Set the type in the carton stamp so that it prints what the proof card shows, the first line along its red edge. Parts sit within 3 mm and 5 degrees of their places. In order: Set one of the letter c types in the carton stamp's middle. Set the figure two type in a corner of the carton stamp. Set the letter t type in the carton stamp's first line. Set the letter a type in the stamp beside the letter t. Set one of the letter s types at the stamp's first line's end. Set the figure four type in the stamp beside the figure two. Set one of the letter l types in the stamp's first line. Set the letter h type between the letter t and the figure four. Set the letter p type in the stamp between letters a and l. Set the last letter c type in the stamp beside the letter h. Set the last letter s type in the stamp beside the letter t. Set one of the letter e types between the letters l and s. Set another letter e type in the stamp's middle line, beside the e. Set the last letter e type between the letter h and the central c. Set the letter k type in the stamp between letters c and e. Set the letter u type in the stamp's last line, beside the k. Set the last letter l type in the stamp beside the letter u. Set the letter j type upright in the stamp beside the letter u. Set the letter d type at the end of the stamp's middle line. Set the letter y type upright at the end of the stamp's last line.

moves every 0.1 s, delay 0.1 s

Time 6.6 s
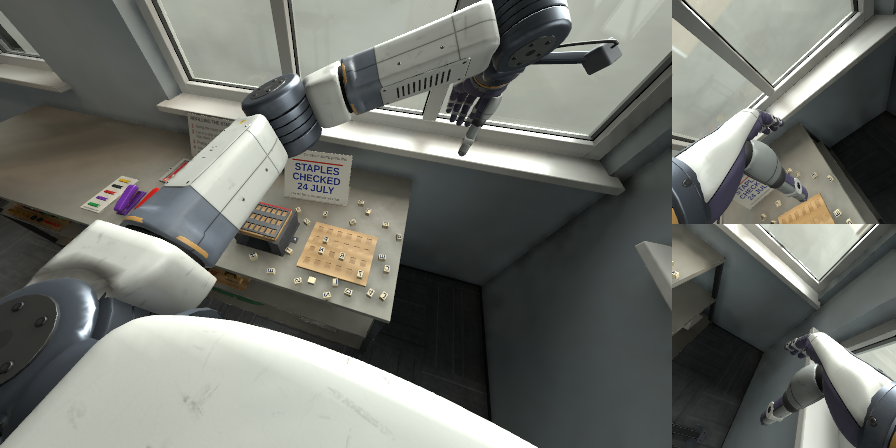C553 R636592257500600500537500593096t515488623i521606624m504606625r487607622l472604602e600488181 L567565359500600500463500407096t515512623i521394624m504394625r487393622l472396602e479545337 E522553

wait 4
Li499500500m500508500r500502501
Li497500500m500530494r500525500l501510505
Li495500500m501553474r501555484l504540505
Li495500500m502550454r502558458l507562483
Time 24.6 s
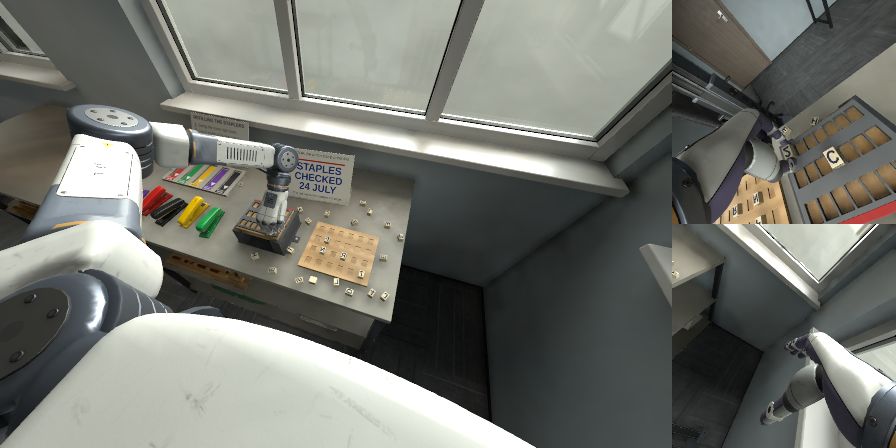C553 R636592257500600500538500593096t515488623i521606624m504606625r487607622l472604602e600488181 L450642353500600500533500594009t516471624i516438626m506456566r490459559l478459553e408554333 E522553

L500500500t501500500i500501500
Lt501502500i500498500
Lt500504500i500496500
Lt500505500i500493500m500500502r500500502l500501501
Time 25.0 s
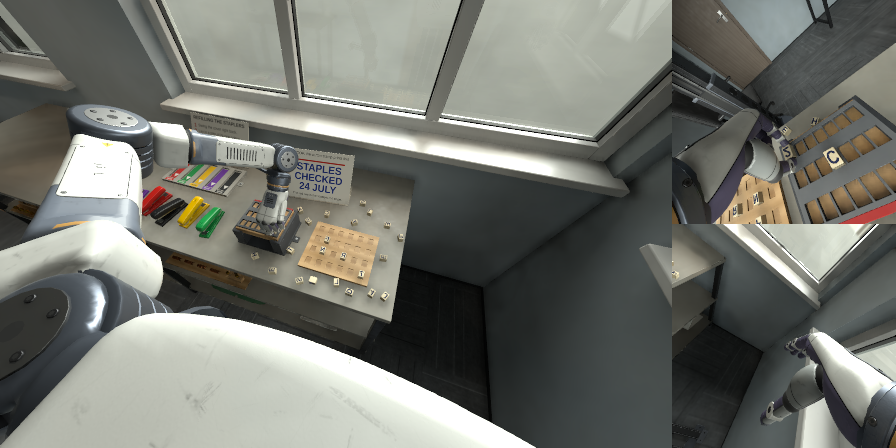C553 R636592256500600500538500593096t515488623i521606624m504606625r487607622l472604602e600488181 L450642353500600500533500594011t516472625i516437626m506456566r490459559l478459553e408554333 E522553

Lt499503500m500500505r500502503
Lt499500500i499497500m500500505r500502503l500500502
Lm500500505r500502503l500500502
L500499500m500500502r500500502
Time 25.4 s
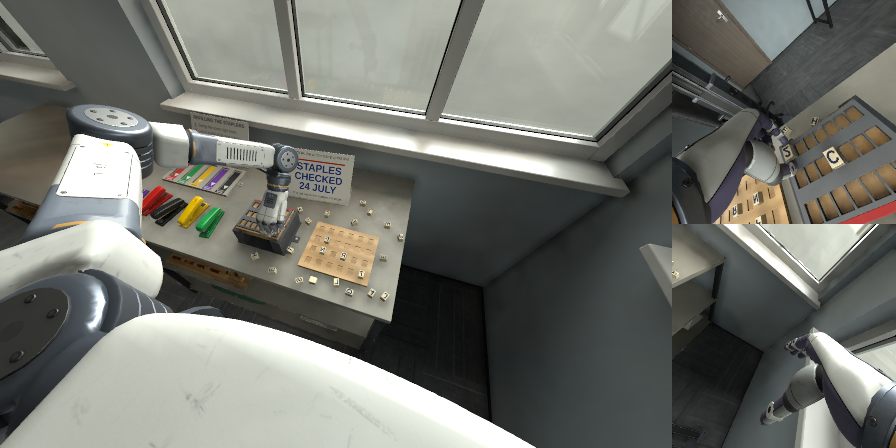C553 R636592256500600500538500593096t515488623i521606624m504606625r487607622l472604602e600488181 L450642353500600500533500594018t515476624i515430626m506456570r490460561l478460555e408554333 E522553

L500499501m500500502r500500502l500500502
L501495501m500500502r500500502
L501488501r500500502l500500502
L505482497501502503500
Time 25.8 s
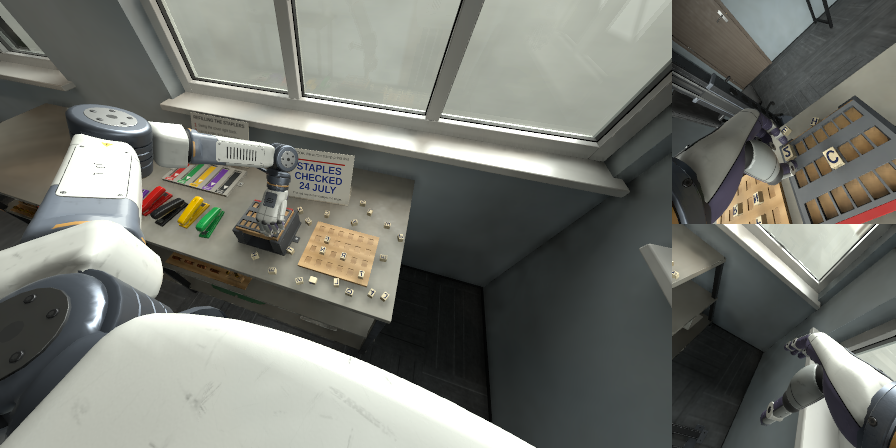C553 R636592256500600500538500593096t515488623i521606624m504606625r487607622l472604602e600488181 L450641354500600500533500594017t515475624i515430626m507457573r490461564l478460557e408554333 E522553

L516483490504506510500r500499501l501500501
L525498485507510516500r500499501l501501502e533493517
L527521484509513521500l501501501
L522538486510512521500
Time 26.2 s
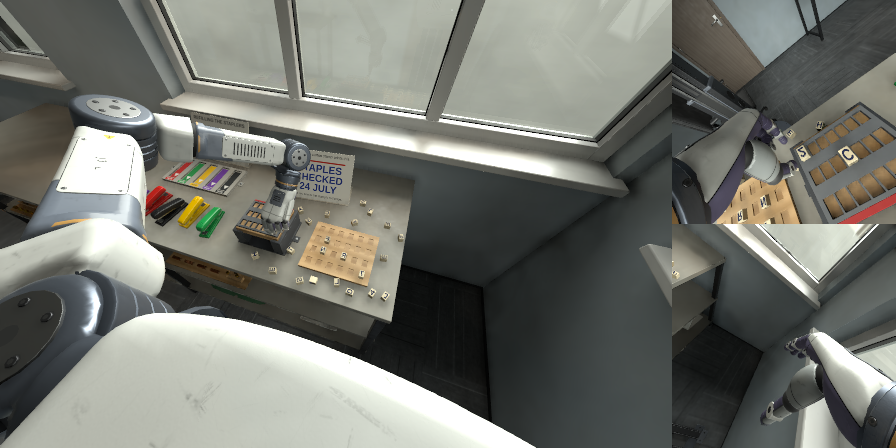C553 R636592257500600500538500593096t515488623i521606624m504606625r487607622l472604602e600488181 L456636351489599506540499592017t515475624i515430626m507457574r490460566l478460559e414551336 E522553

L513541491509510517500
L505533496506507510500
L501524498503504505500
L500514499
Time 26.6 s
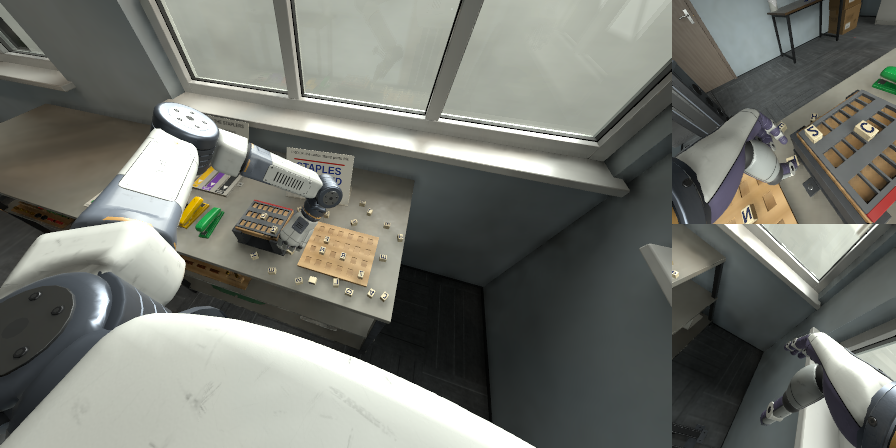C553 R636592256500600500538500593096t515488623i521606624m504606625r487607622l472604602e599488181 L461651347467592521553500585017t515475624i515430626m507457574r490460566l479461559e432559341 E522553

L500506500
hold
L500500500
hold
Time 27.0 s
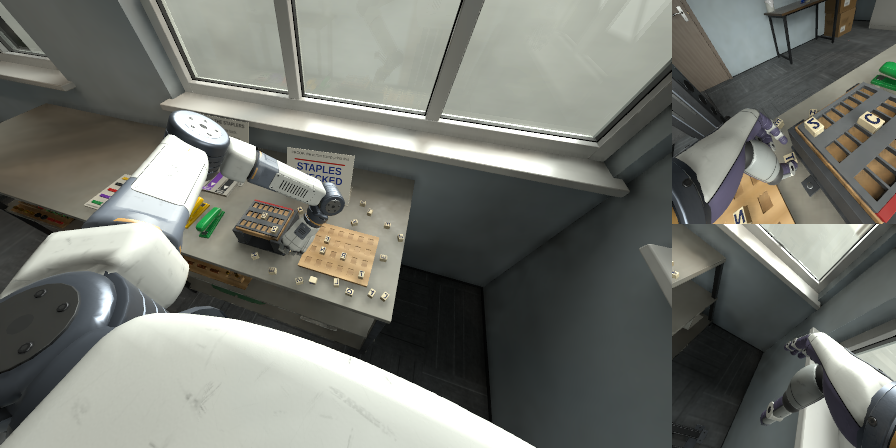C553 R636592256500600500538500593096t515488623i521606624m504606625r487607622l472604602e600488181 L461655347466591522555500584017t515475624i515430626m507457574r490460566l479461559e434561341 E522553

L500502499t500497499i500504499e504498501
L500507499t501494499i501508499m500500498r500500498l500500498
L501512499t500499500i500503500m499500500r500499500l500501500
L500516500t500496499i500505499m500500498r500500499l500500499
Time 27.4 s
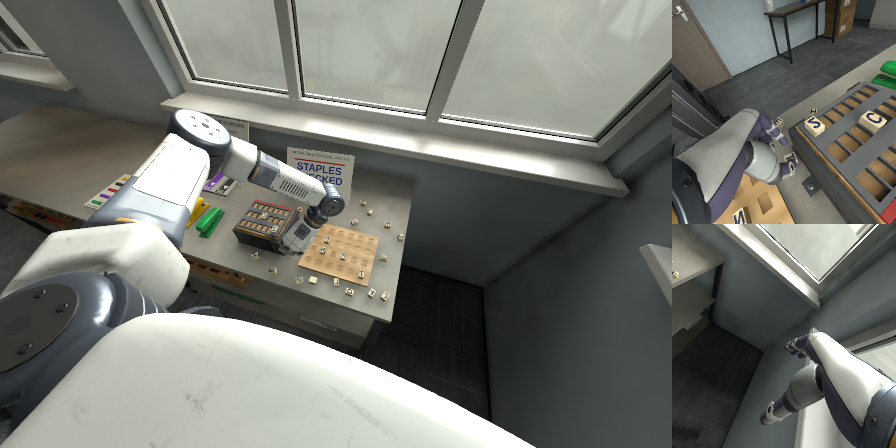C553 R636592257500600500538500593096t515488623i521606624m504606625r487607622l472604602e600488181 L461656347466591522555500584012t515473624i515434625m507457574r490460566l479461559e435561342 E522553

L500516500t500501500i500498500m500500501r500500501l500500501
L500513500i500498500
L500508500t500502501e498509498
L500504500
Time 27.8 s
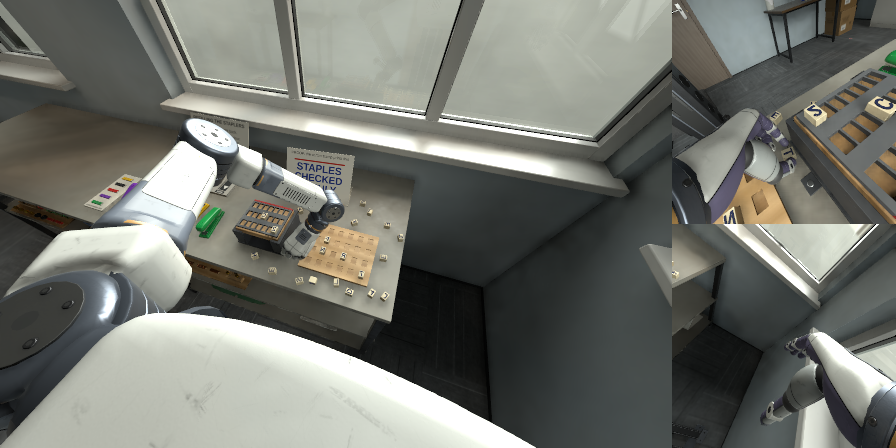C553 R636592256500600500538500593096t515488623i521606624m504606625r487607622l472604602e600488181 L461662346466591522554500584011t515472624i515435625m506457574r490460566l478461559e437565341 E522553

hold
hold
hold
Lt500494500i500504500
hold
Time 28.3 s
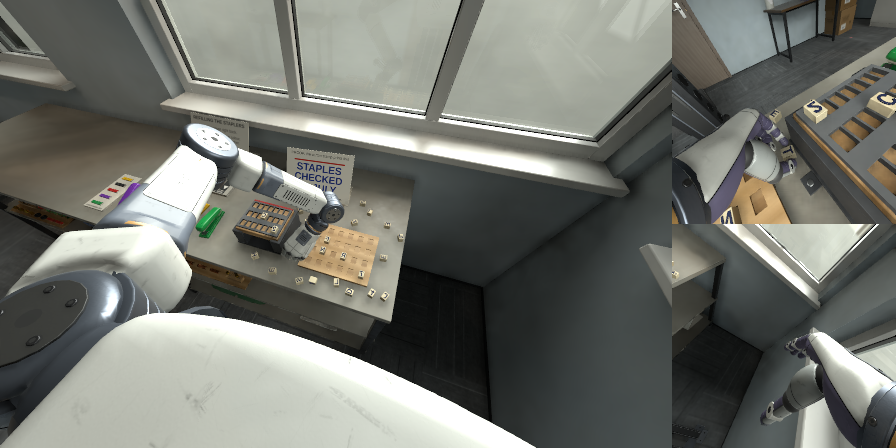C553 R636592257500600500538500593096t515488623i521606624m504606625r487607622l472604602e600488181 L461663347466591522555500584012t515472624i515434625m506457574r490460566l478461559e436567341 E522553

Lt500495500i500504500
Lt500496500i500504500
Lt500498500i501504500
Lt500497499i500503499
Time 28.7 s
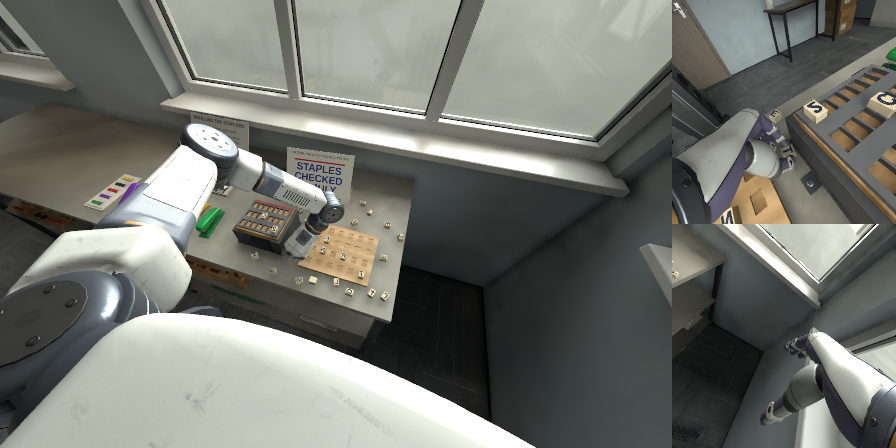C553 R636592256500600500538500593096t515488623i521606624m504606625r487607622l472604602e600488181 L461663347466591522555500584005t515467625i515438626m506457574r490460566l478461559e436567341 E522553

Lt500495498i500505498m500500497r500500497l501500498
Lt500494498i500504498
L500496500500498500500t501493498i501506498m500500497r500500497l501500497
L500489500500494500500i501506499m500500497r500500497
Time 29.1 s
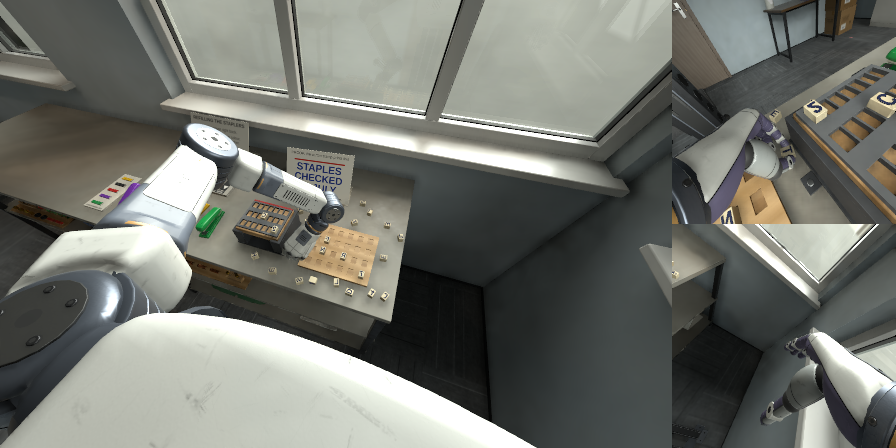C553 R636592256500600500538500593096t515488623i521606624m504606625r487607622l472604602e600488181 L461663347466591522554500584004t515466624i515439625m506456572r490460563l479461557e436567341 E522553

L501481501500485500500m500500497r500500497l500500498
L500475502500473500500
L500472504500463500500m500500497r500499498l500499498e479489497
L499471504500457500500e476489496
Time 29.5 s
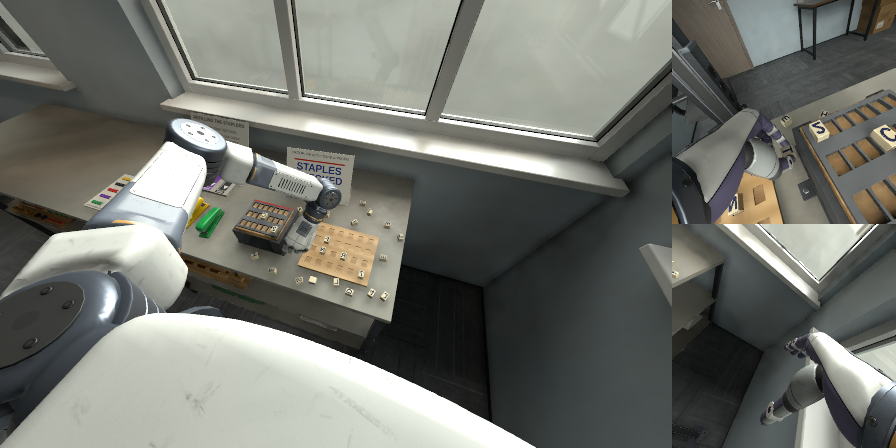C553 R636592257500600500538500593096t515488623i521606624m504606625r487607622l472604602e600488181 L461654347461591512529500596004t515466624i516439626m507456569r490460561l479461555e432564341 E522553

L500472504500455500500e472489494
L499473504500454500500
L498474504500454500500
L498475504500455500500
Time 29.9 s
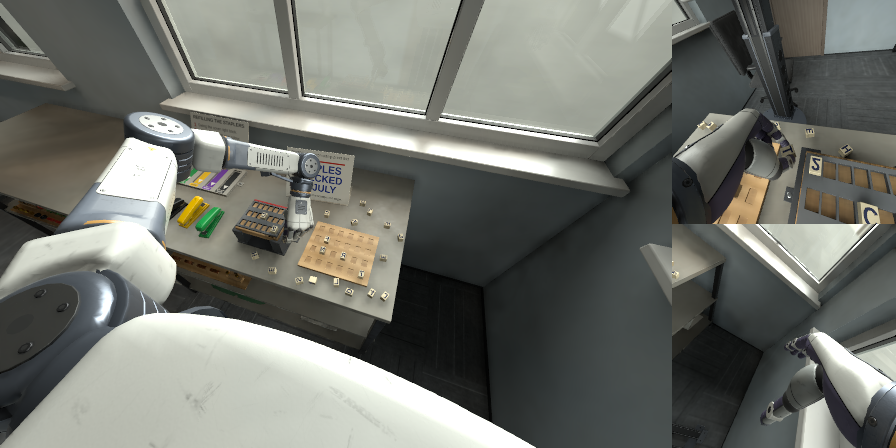C553 R636592256500600500538500593096t515488623i521606624m504606625r487607622l472604602e599488180 L461643347462591486466500594004t515466624i516439626m507456567r490459559l479460554e421560338 E522553

L497477504500455500500e461489482
L497477504500454500500e457488477
L497478504500455499500e456489473
L496479503500455499500e455491468
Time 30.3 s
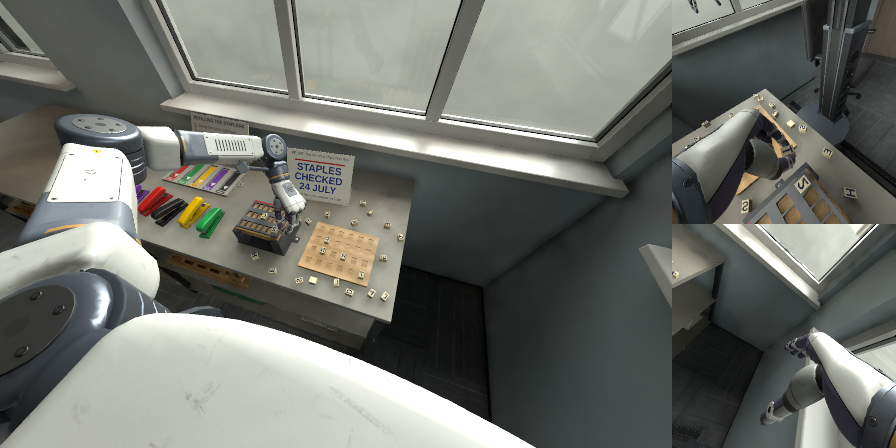C553 R636592256500600500538500593096t515488623i521606624m504606625r487607622l472604602e600488181 L461633348477591466416499554004t515466624i516439626m507456567r490459559l479460554e404555330 E522553

L495478503500455499500
L495479502500455500500
L496480503500455500500
L496480504500455500500
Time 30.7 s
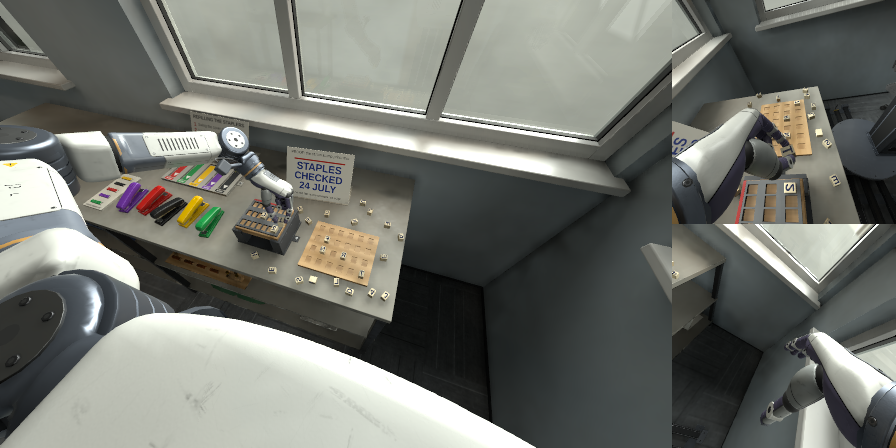C553 R636591256500600500538500593096t515488623i521606624m504606625r487607622l472604602e599488180 L460624349502591460400499493004t515466624i516439626m507456567r490459559l479460554e386552316 E522553

L495480505500455499500
L495481506500456499500
L495484507500459500500
L495489509500462500500
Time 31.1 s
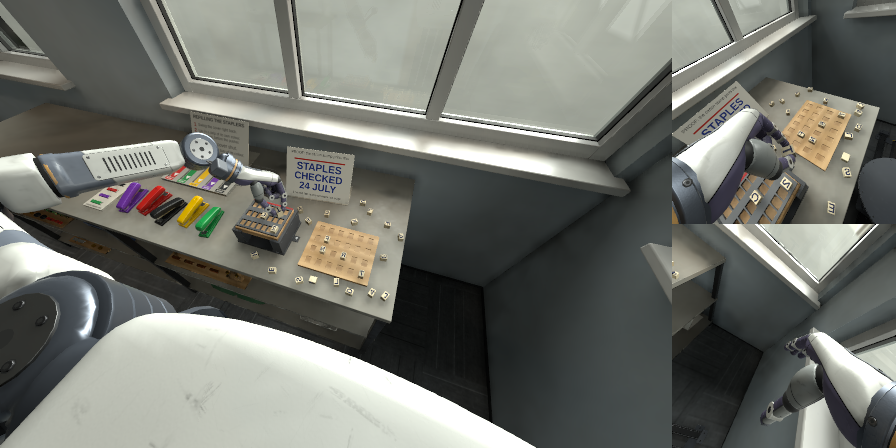C553 R636591257500600500538500593096t515488623i521606624m504606625r487607622l472604602e599488180 L459616352526592469424500435004t515466624i516439626m507456567r490459559l479460554e373552297 E522553

L495493510499465500500
L495498511499466500500
L496504511500468500500
L496508510500468500500
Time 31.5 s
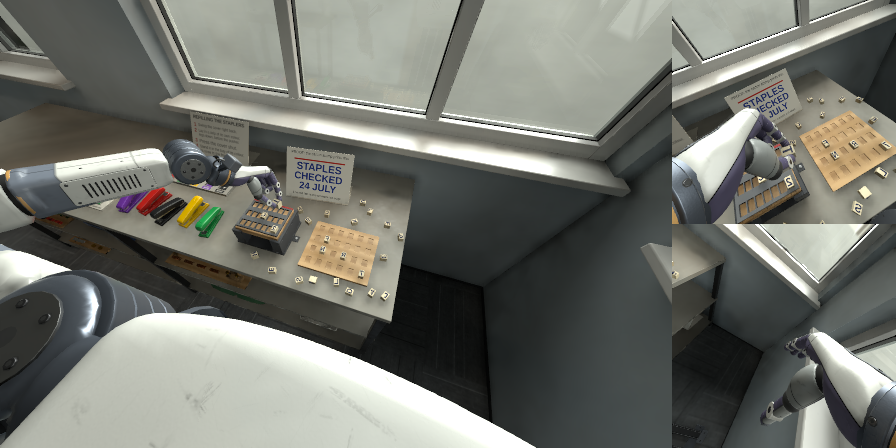C553 R636591257500600500538500593096t515488623i521606624m504606625r487607622l472604602e599488180 L457613357537591485464499407004t515466624i516439626m507456567r490459559l479460554e369552288 E522553

L496510510500467500500
L496512510500466500500
L496514511500464500500
L496516512501461500500e516498536
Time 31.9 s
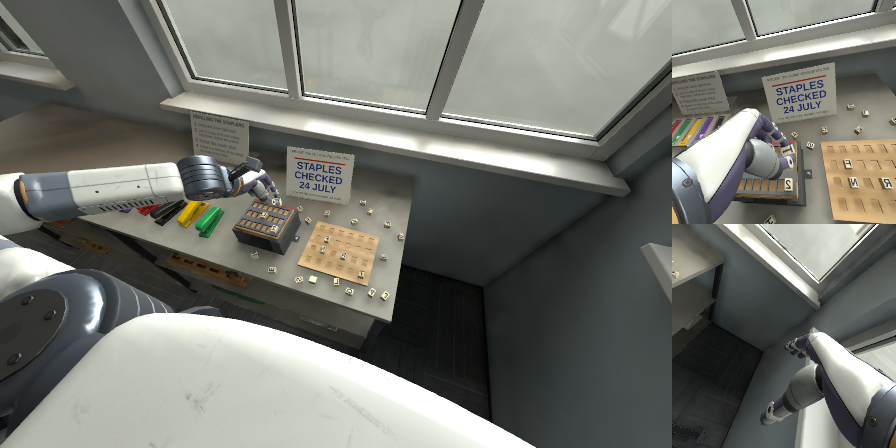C553 R636591257500600500538500593096t515488623i521606624m504606625r487607622l472604602e599488180 L456617361541591501504499400004t515466624i516439626m507456567r490459559l479460554e370552290 E522553

L496518514501456500500e526498549
L497520515501454500500e536499557
L497522516500454501500e543503558
L496524516499456501500e548508553
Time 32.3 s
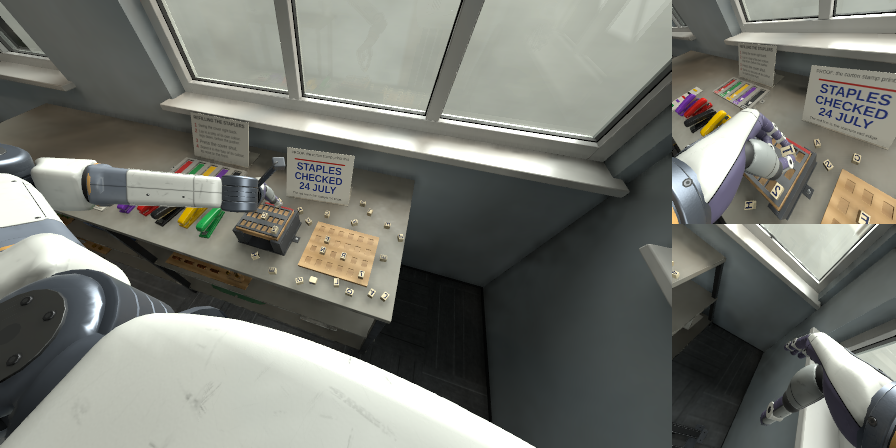C553 R636592256500600500538500593096t515488623i521606624m504606625r487607622l472604602e600488181 L454626368532591527565500424004t515466624i516439626m507456566r490459559l479460554e380552308 E522553

L497524514499459501500e547513544
L498522510499470501500e537511531
L499517505499482501500e524509518
L499510502500491501500
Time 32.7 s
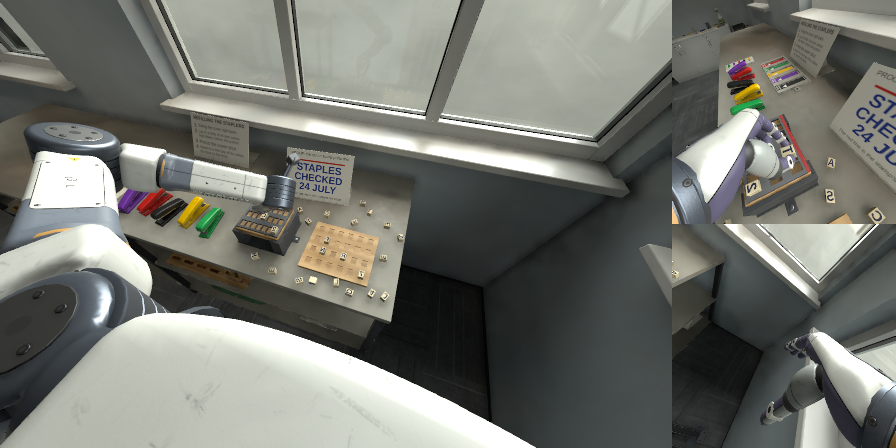C553 R636592256500600500538500593096t515488623i521606624m504606625r487607622l472604602e600488181 L452635373515591538593499464004t515466624i516439626m507456566r490459559l479460554e396556325 E522553

hold
hold
hold
L500504500
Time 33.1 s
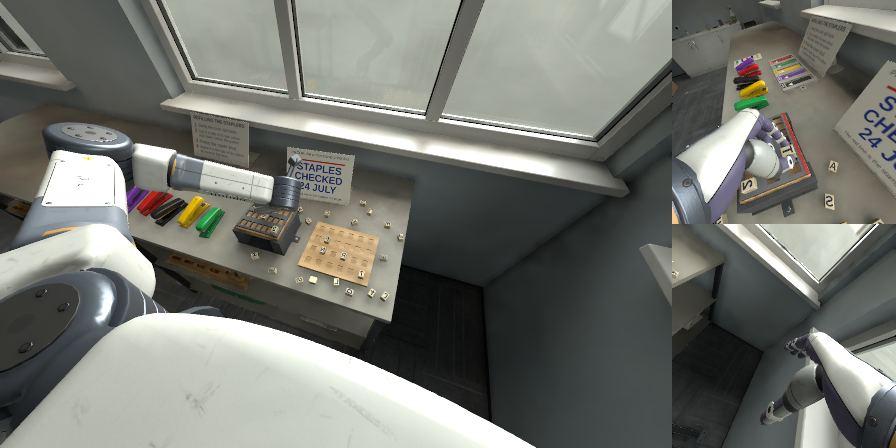C553 R636592257500600500538500593096t515488623i521606624m504606625r487607622l472604602e600488181 L452637373513591539595500469004t515466624i516439626m507456566r490459559l479460554e400558327 E522553

L500509499499498500500
L500510499
L500507500
L500505500e499508498
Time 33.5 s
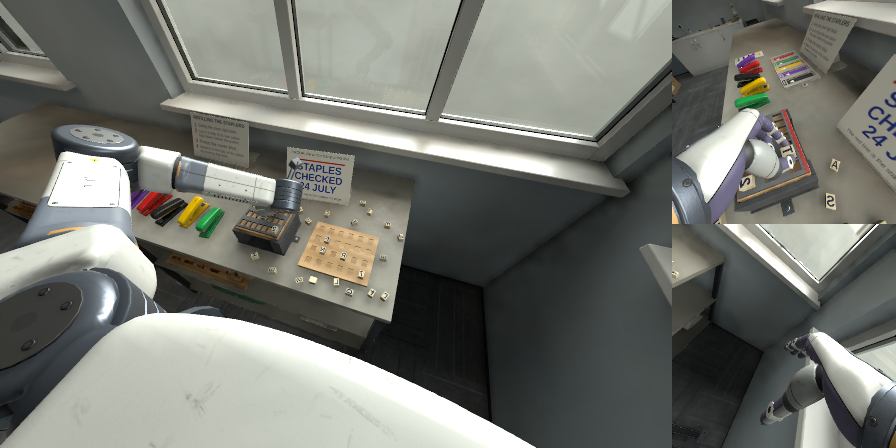C553 R636592256500600500538500593096t515488623i521606624m504606625r487607622l472604602e600488181 L452640373512591539596500471004t515466624i516439626m507456566r490459559l479460554e401559328 E522553

L500504500e498510497
L499505499e498506498
L500505500
hold
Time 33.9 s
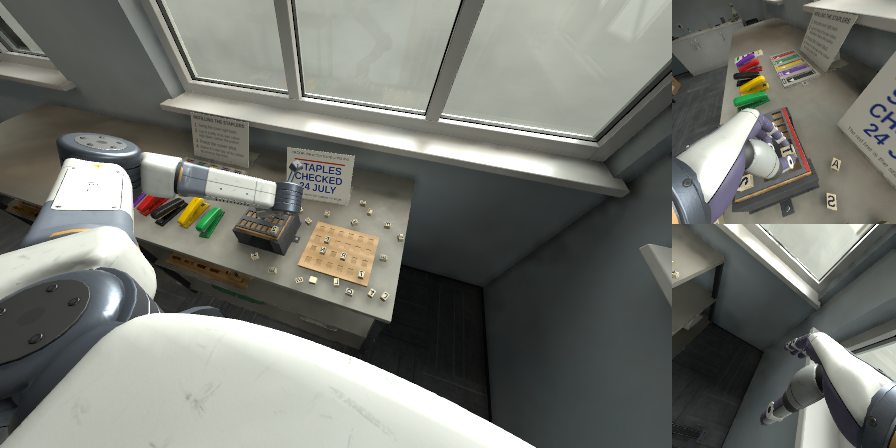C553 R636592256500600500538500593096t515488623i521606624m504606625r487607622l472604602e600488181 L452642373512591539596500471004t516466624i516439626m507456566r490459559l479460554e400562327 E522553

hold
hold
Lt500496499i500505498
Lt500499500i500502500
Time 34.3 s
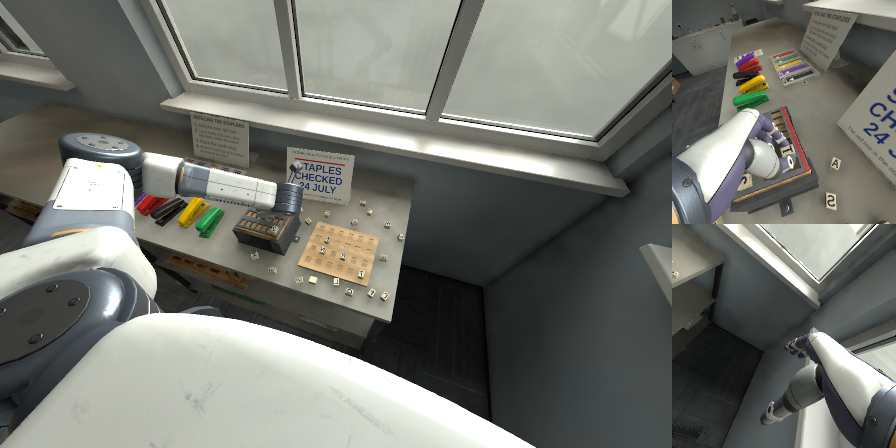C553 R636592257500600500538500593096t515488623i521606624m504606625r487607622l472604602e600488181 L452642373512591539596500471004t516466624i516439626m507456566r490459559l479460554e401562328 E522553

Lt500501500i500499500
Lt500503500i500497500
Lt500504500i500496500
Li500496500
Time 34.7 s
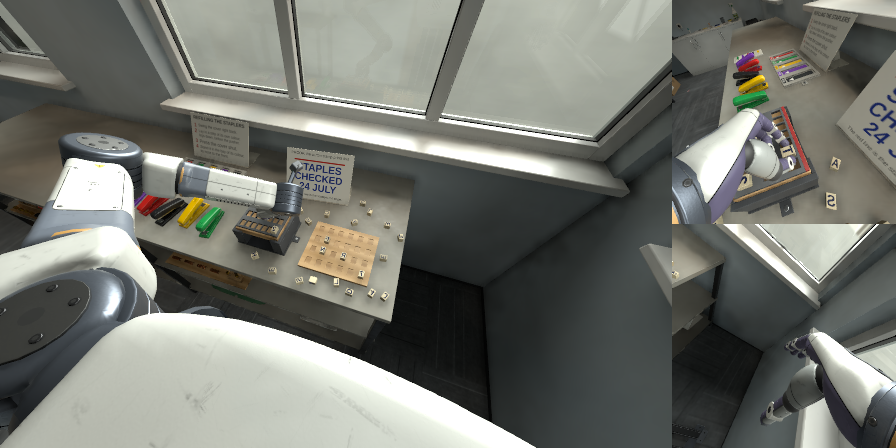C553 R636592256500600500538500593096t515488623i521606624m504606625r487607622l472604602e600488181 L452642373512591539596500471007t515469624i516437626m507456566r490459559l479460554e401562327 E522553

Lm500500502r500500502l500500502
Lt500501500m500502504l500502503
Lt500501500m500502504
L499499500m500501503r500500502l501501503
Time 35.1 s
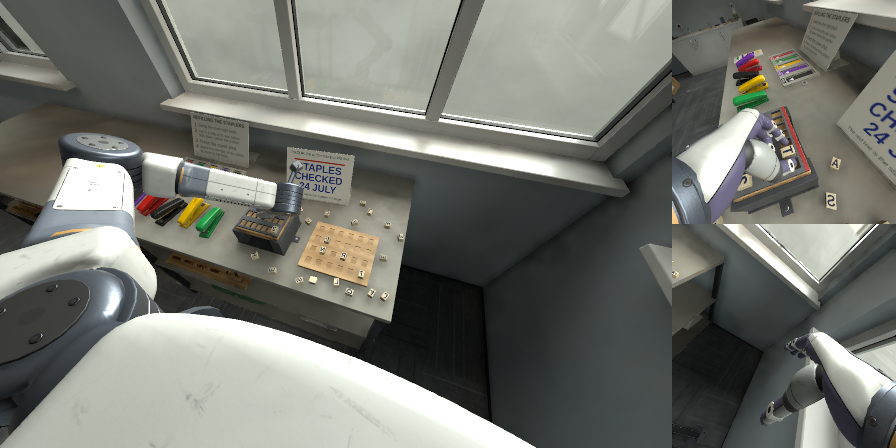C553 R636592256500600500538500593096t515488623i521606624m504606625r487607622l472604602e600488181 L452642373512591539596500471011t515471624i516434626m507458569r490459561l478461556e401562327 E522553

L499497500t500501500m500500502
L500489501500501500500r500500502
L503483504499504501500m500499502r500500502l500500501
L510489516494514503500l500500501
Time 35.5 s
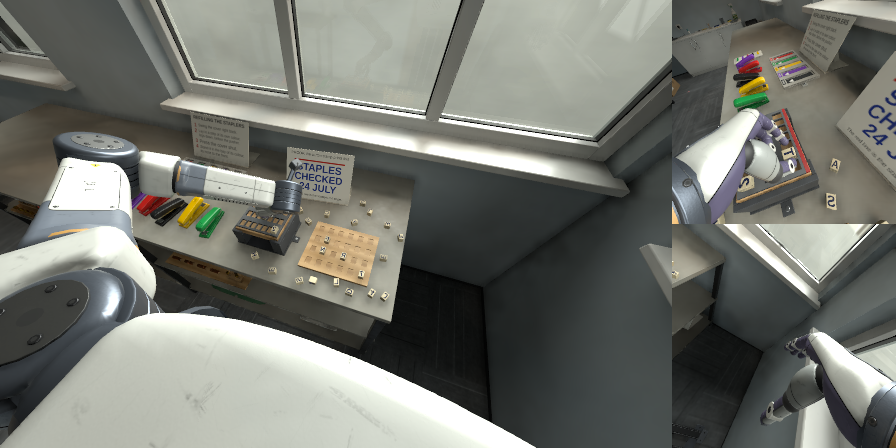C553 R636592256500600500538500593096t515488623i521606624m504606625r487607622l472604602e600488181 L452639373512592538595500469011t515472624i516434626m507458572r490459564l479461558e400561327 E522553

L517501528488525506500r500500502
L522512535485534509500m499499501e515493511
L523519536485539512500e521494514
L521526532486539514500m500499501
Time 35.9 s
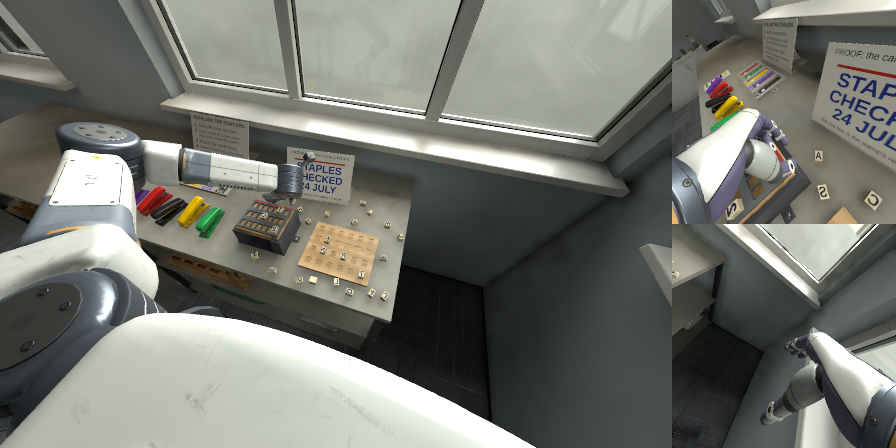C553 R636592257500600500538500593096t515488623i521606624m504606625r487607622l472604602e600488181 L458640382514597521582500442012t515472624i516434626m506457573r490459566l479461559e403559329 E522553

L517531525489535514500
L510529513494524509500
L504523505497513505500
L500513501
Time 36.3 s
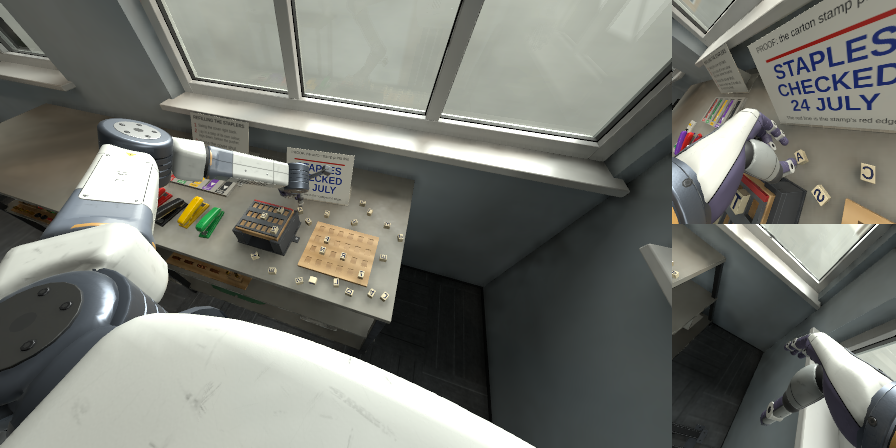C553 R636592256500600500538500593096t515488623i521606624m504606625r487607622l472604602e599488181 L464652392501600500544500410012t515472624i516434626m507456574r490459566l479461559e412560334 E522553

hold
hold
hold
L500505499500501500500t500503500i499498500
L500511499
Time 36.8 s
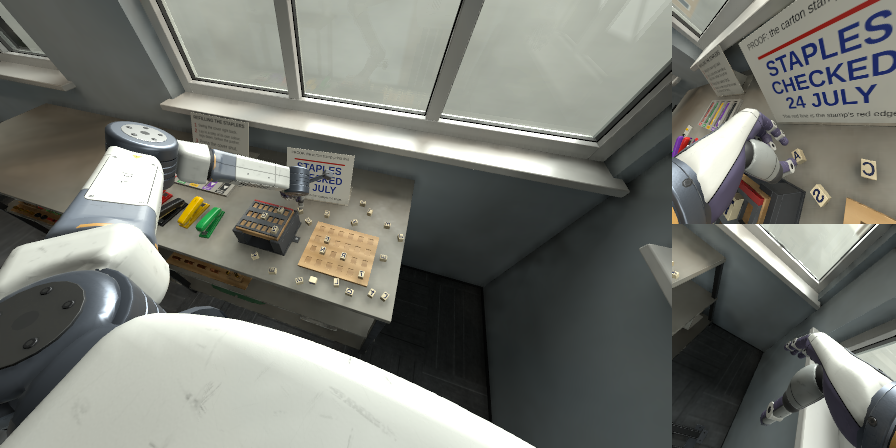C553 R636592256500600500538500593096t515488623i521606624m504606625r487607622l472604602e600488181 L464654392500600500543500409012t515472624i516434626m507456574r490459566l479461559e413562335 E522553

L500515499e506505502
L501516500
L501514500
L500511500
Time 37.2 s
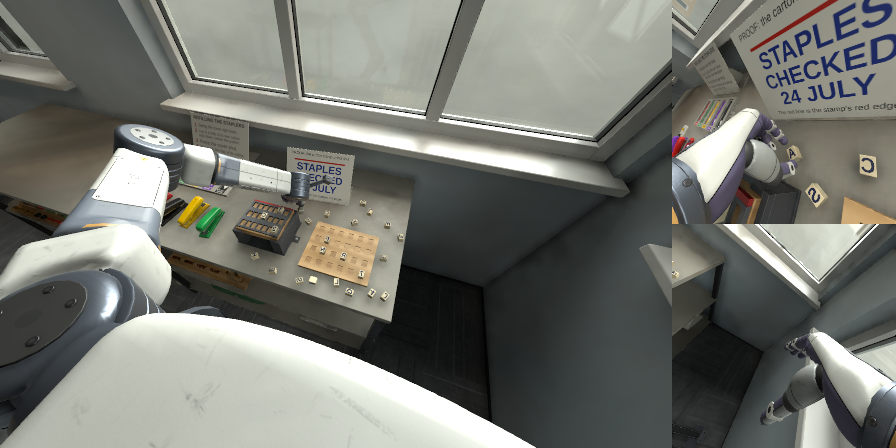C553 R636592256500600500538500593096t515488623i521606624m504606625r487607622l472604602e600488181 L465660392500600500542500409016t515475624i515432626m507456574r490459566l479461559e415564335 E522553

L500505500
hold
hold
Lt500495500i500507500
hold
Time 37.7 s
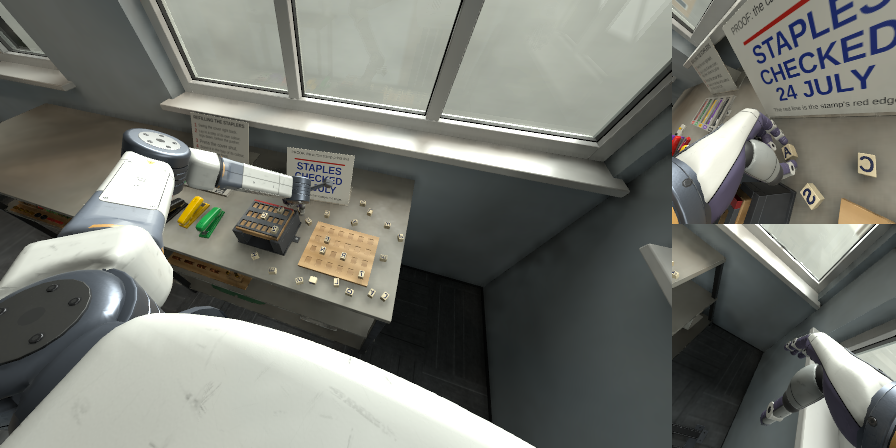C553 R636592256500600500538500593096t515488623i521606624m504606625r487607622l472604602e600488181 L465663392500600500542500409016t515475624i515432626m507456574r490459566l479461559e416565335 E522553

Lt500495500i501507500
Lt500500499i500503499
Lt500496499i501507498m500500499r500500499
Lt501494499i501507498m500500497r500500497l500499498
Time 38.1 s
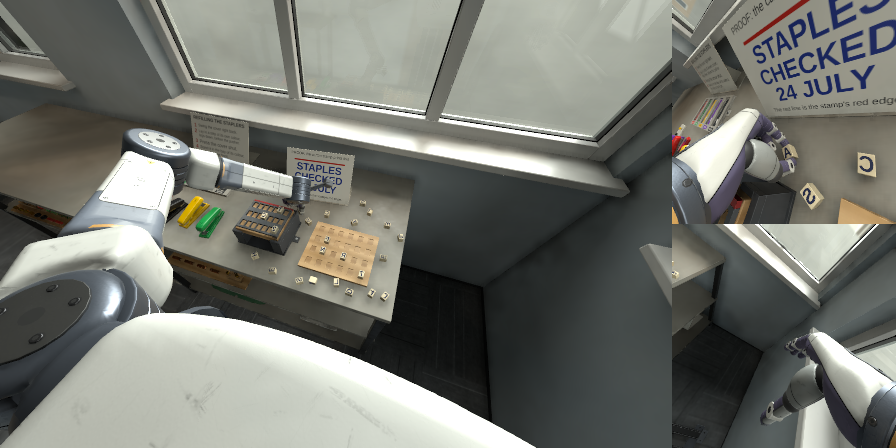C553 R636592256500600500538500593096t515488623i521606624m504606625r487607622l472604602e600488181 L465662392500600500542500409010t515472625i515437626m507456574r490459566l479461559e416565335 E522553

L500499500500501500500t501493499l501500497
L500491500500502500500m500500497r500500497l501500497
L499480500500504500500m500500497r499500497l500500498
L498465499500511500500m500500497l500499498
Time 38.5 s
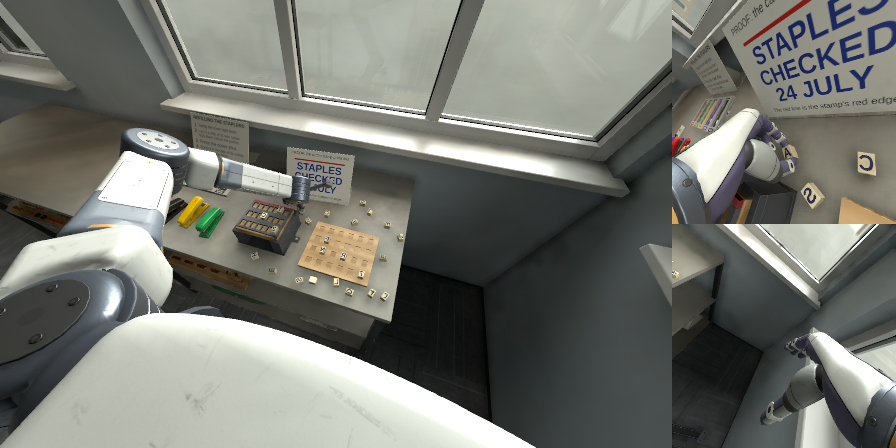C553 R636592256500600500538500593096t515488623i521606624m504606625r487607622l472604602e600488181 L465661392500600500540500409010t515472624i515439626m507456571r491459563l479461556e415565335 E522553

L497454497500518500500e471471489
L493446494500525500500m500500497r500499498l500499499e460468480
L488446488500530500500e454472472
L477459479500531500500e448481462
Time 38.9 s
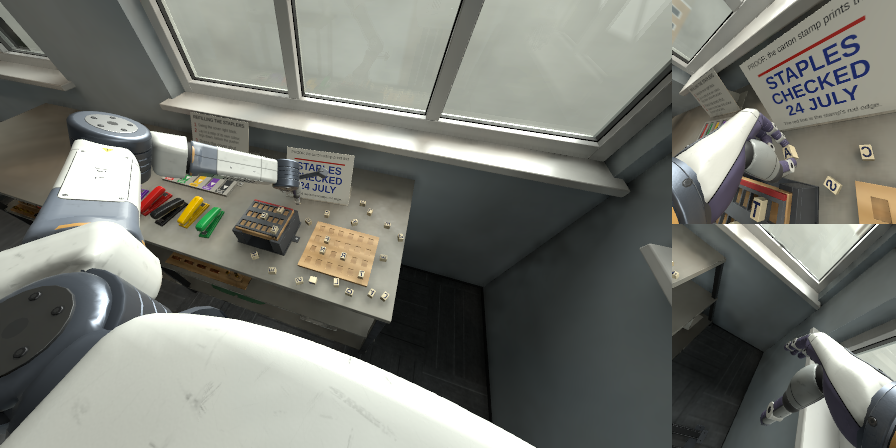C553 R636592256500600500538500593096t515488623i521606624m504606625r487607622l472604602e599488180 L463644390500600500518500402010t515472624i515439626m507456568r490459560l479460554e404555330 E522553

Re500498502 L469476471500529500500e449490454
L468493470499523500500
L473504474499517499500
L483510483500510499500
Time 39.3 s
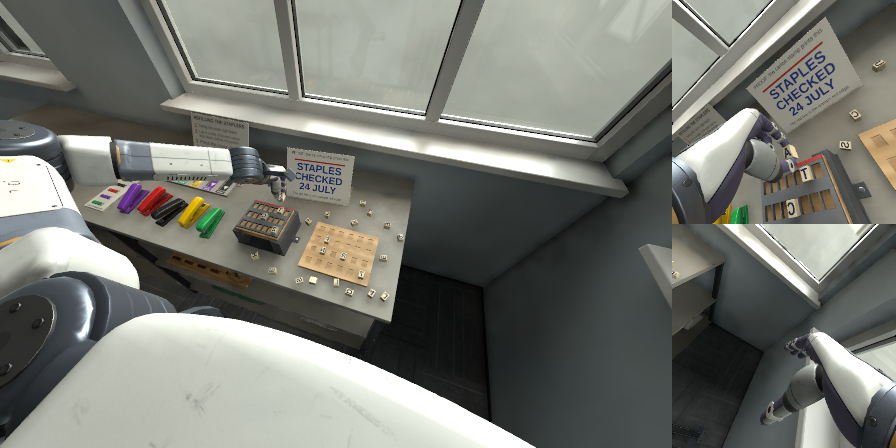C553 R636592257500600500538500593096t515488623i521606624m504606625r487607622l472604602e600488181 L453633380499600500478500402010t515472624i515439626m507456566r490459559l478460554e384550314 E522553

L491512492500505500500
L497509498
hold
hold
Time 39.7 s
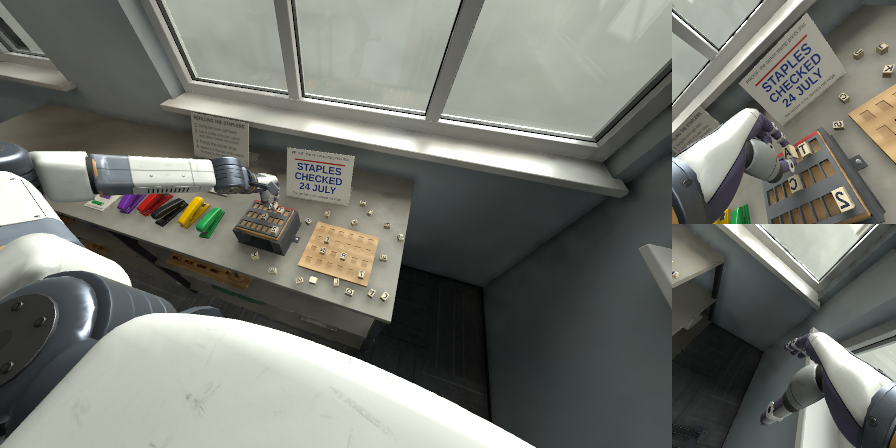C553 R636592256500600500538500593096t515488623i521606624m504606625r487607622l472604602e600488181 L448636376500600500469500405010t515472624i515439626m507456566r490459559l478460554e380551308 E522553

hold
L500505500
L500510501
L500510501
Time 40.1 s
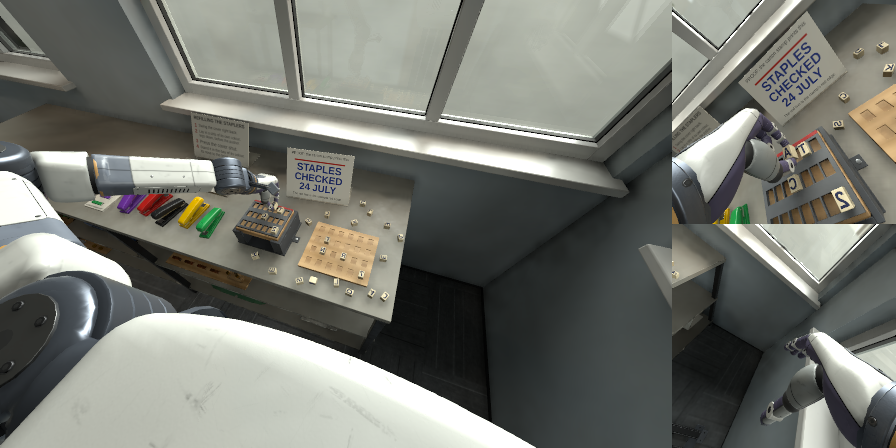C553 R636592257500600500538500593096t515488623i521606624m504606625r487607622l472604602e600488181 L448637376500600500469500405010t515472624i515439626m507456566r490459559l478460554e380552308 E522553

L500507501
L500505500
L500504500
L500505500
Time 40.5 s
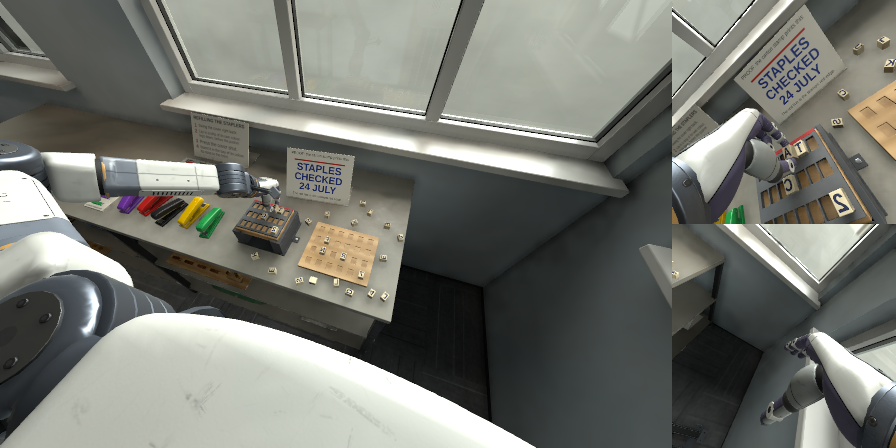C553 R636592256500600500538500593096t515488623i521606624m504606625r487607622l472604602e600488181 L448641376500600500469500405010t515472624i515439626m507456566r490459559l478460554e381552309 E522553

L500506500
hold
hold
hold
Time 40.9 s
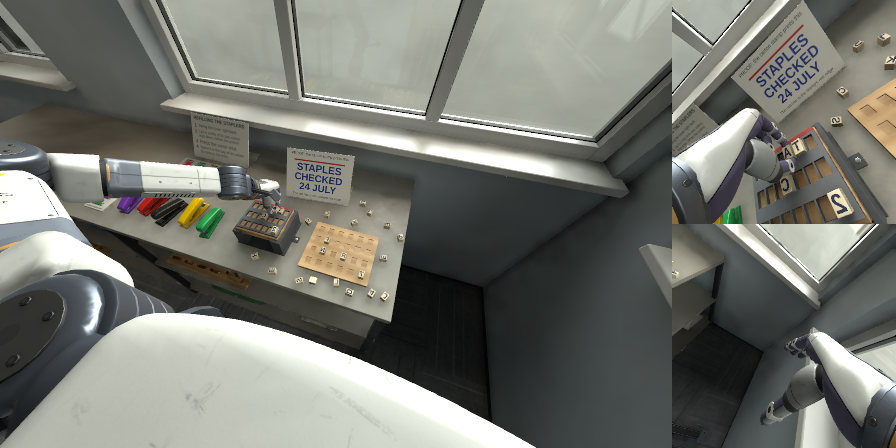C553 R636592256500600500538500593096t515488623i521606624m504606625r487607622l472604602e600488181 L447643376500600500469500405009t515472624i515439626m507456566r490459559l478460554e381553310 E522553

Lt500497499i500503499
Lt500501500i500501500
Lt500502500i500498500
Lt500504500i500496500
L500500500t500505500i500492500m500500502r500500502l500500501
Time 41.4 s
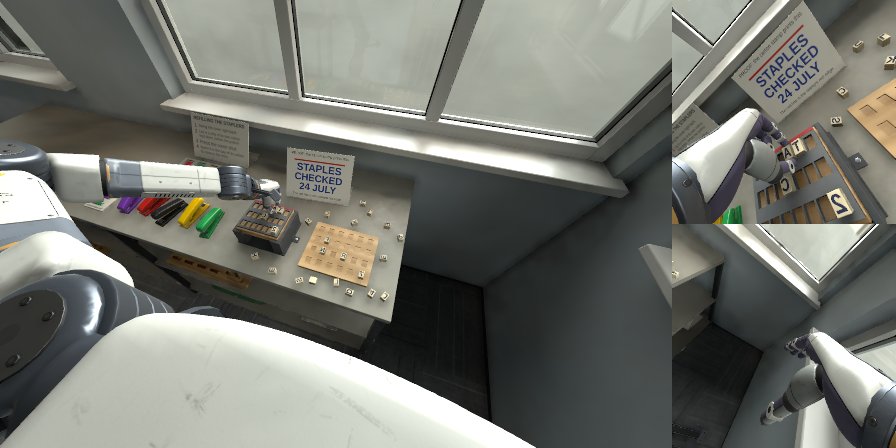C553 R636592256500600500538500593096t515488623i521606624m504606625r487607622l472604602e600488181 L447642376500600500469500405011t515473625i515438626m507456566r490459559l478460554e381553310 E522553

Lt500502500m500499503r500501504l500500502
Li499496500m500499504r500501505
Lt500499500m500500502r500501503l500500502
L500499500t500499500i500501500m499500502r500500502
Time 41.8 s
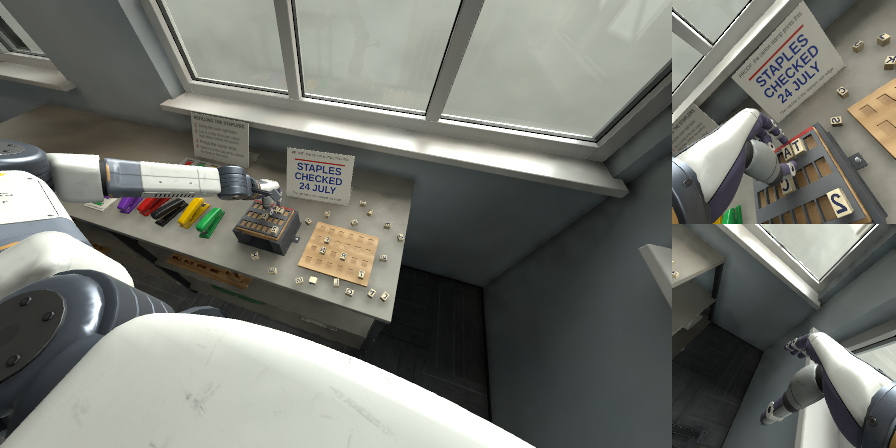C553 R636592256500600500538500593096t515488623i521606624m504606625r487607622l472604602e600488181 L447642376500600500469500405019t515476624i515430626m507455569r490460563l478460556e381553310 E522553

L500499499m499500502r500500502l500500502
L500493499500501500500
L501483499500501501500m500500502
L513478501502506505500
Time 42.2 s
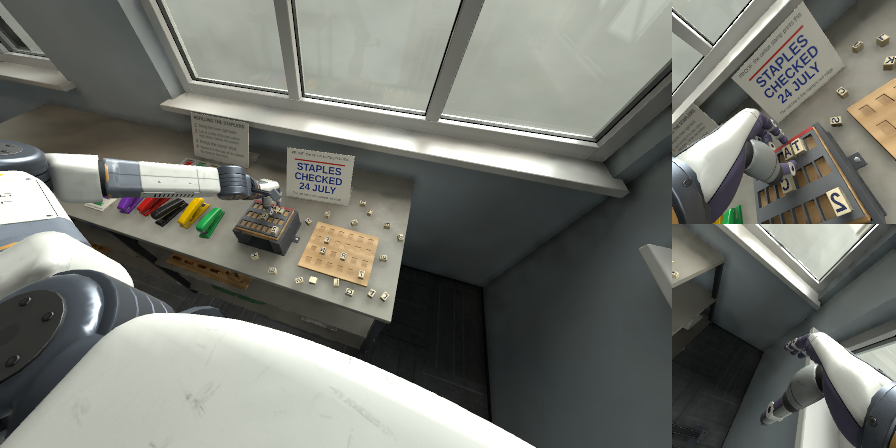C553 R636592256500600500538500593096t515488623i521606624m504606625r487607622l472604602e600488181 L448641375500600500468500405018t515476625i515430626m506455572r490460566l478460558e381552310 E522553

L535483502504513511500l501501501
L553499503508521516500m500501501
L560519503510525519500e548502548
L550536501511524517500m500501501
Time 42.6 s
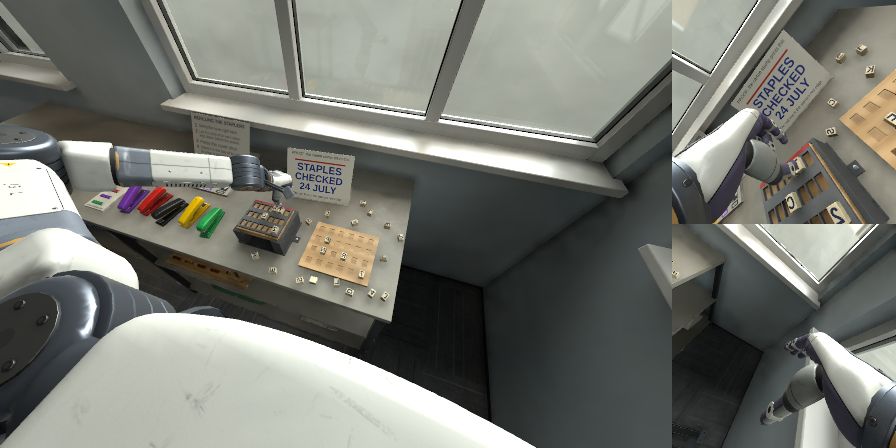C553 R636592257500600500538500593096t515488623i521606624m504606625r487607622l472604602e600488182 L459635377487599508453501412017t515476624i515431626m506456573r490460566l479461559e388551317 E522553

L534542500511521513500m500500501
L515539498508514508500
L505529499505508504500
L500518500
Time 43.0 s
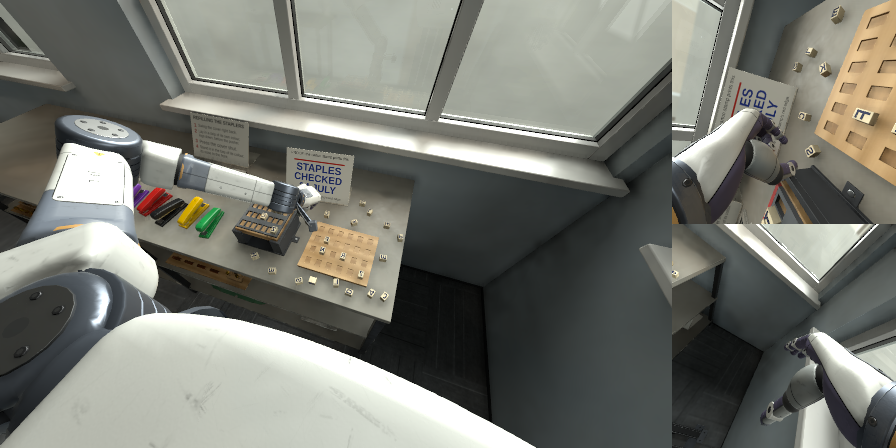C553 R636592256500600500538500593096t515488623i521606624m504606625r487607622l472604602e599488181 L474650377473592527429500429017t515476624i515431626m506457574r490460566l479461559e403557330 E522553

hold
L500502500500500500500
hold
hold
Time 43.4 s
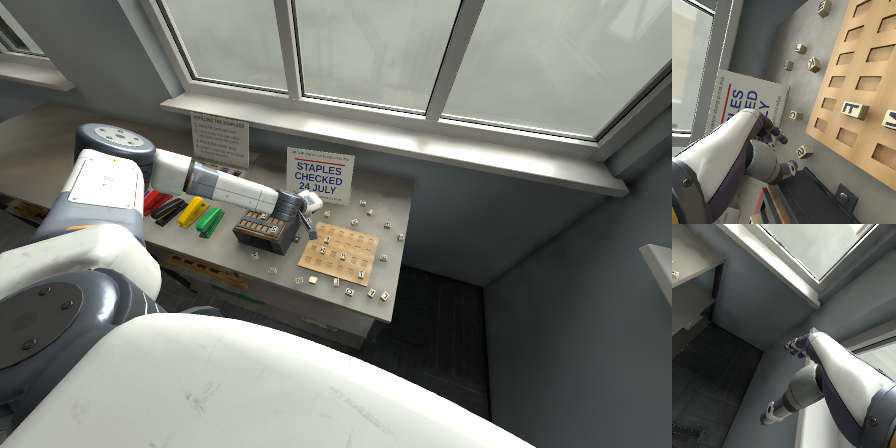C553 R636592256500600500538500593096t515488623i521606624m504606625r487607622l472604602e600488181 L474655377472591529427500431017t515476624i515431626m506457574r490460566l479461559e405560330 E522553

L499505500t500497499i500504499
L500511500t500494499i500508498m500500498r500500498l500500498e506504503
L500515500t500498500i500503500m500499500r500500499l500500501
L500516501t500496499i500504499m500500498r500500498l500500499
